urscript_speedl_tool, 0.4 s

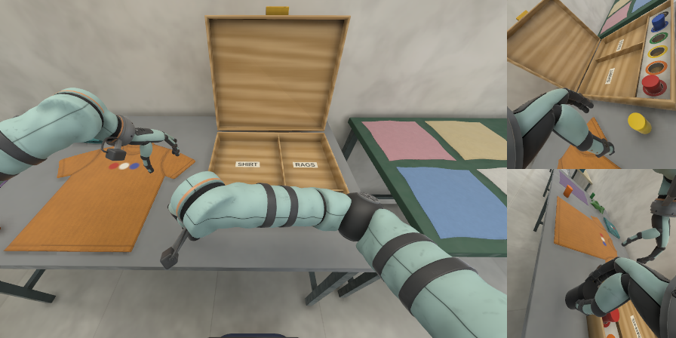R -147 403 203, 0 100 0, -74 0 67, 30, tips 13 17 104, 18 58 106, 3 60 105. L -238 349 362, 0 100 0, -58 0 -82, 66, tips 13 0 105, 17 -79 106, 3 -79 106. Base. Head 0 35. Camera 506, 0 73 69, 100 0 0

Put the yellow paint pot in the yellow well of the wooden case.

speedl(in_tool([-0.150, -0.127, -0.014, -0.01, 0.00, 0.22]), a=5) # right
rq_move(208) # right
set_thumb([0.000, 0.000, 0.000]) # right
set_index([0.000, 0.000, 0.000]) # right
set_middle([0.000, 0.000, 0.000]) # right
speedl(in_tool([0.040, -0.001, 0.030, 0.00, 0.00, 0.00]), a=5) # left
rq_move(45) # left
set_thumb([0.000, 0.000, 0.000]) # left
set_index([0.000, 0.000, 0.000]) # left
set_middle([0.000, 0.000, 0.000]) # left
set_base([0.000, 0.000, 0.000])
set_head([0.00, 0.00])
